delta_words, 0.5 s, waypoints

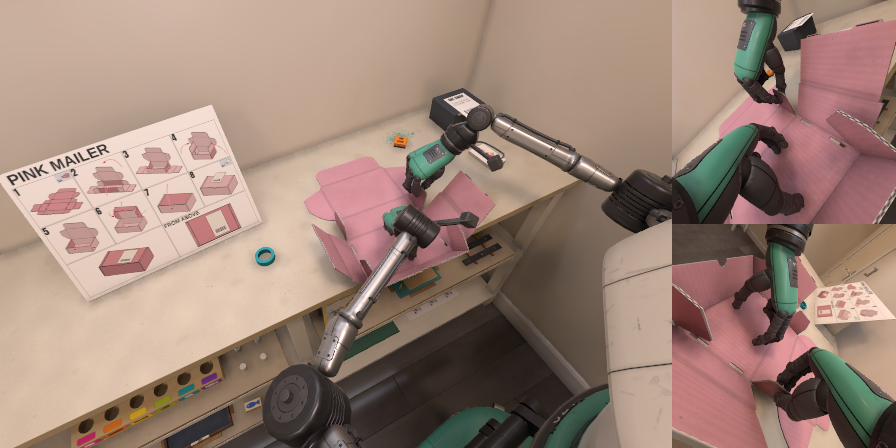R 177 628 615, -8 98 19, -92 0 -38, 0, tips 16 40 124, 24 53 125, 7 53 125, -10 40 60, -21 40 54. L 138 660 482, 7 100 2, 6 2 -100, 67, tips 15 -5 124, 24 -88 125, 6 -87 125, -10 -40 66, -21 -39 60. Base. Camera 678, -4 77 63, 100 5 0

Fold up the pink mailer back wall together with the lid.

R right 6 up 12 near 13 tipaway 2 tipleft 1t501515495i498492496m499492496r500501497l500501498 L left 1 down 21 near 2 tipnear 3 tipright 1 open 2t501498500i500500500m501492504r500500500l500500500 B500500500
